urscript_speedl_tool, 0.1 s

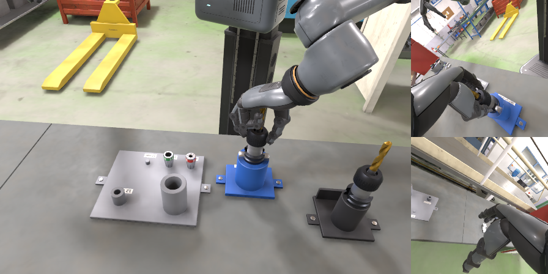R -332 176 709, 0 100 0, -50 0 -87, 96, tips 17 -13 122, 29 106 124, 6 107 125, -18 107 121. L 112 366 443, -1 100 0, 83 0 -56, 35, tips 17 -21 123, 26 -72 125, 6 -72 124, -13 -42 57. Base. Camera 519, 1 65 76, 100 -2 0

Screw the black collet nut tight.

speedl(in_tool([0.000, 0.000, 0.000, 0.00, 0.00, 0.00]), a=5) # right
rq_move(0) # right
set_thumb([0.000, 0.000, 0.000]) # right
set_index([0.000, 0.000, 0.000]) # right
set_middle([0.000, 0.000, 0.000]) # right
set_ring([0.000, 0.000, 0.000]) # right
speedl(in_tool([0.003, 0.004, 0.000, 0.00, 0.00, 2.12]), a=5) # left
rq_move(202) # left
set_thumb([0.000, 0.000, 0.000]) # left
set_index([0.000, 0.000, 0.000]) # left
set_middle([0.000, 0.000, 0.000]) # left
set_ring([0.000, 0.000, 0.000]) # left
set_base([0.000, 0.000, 0.00])
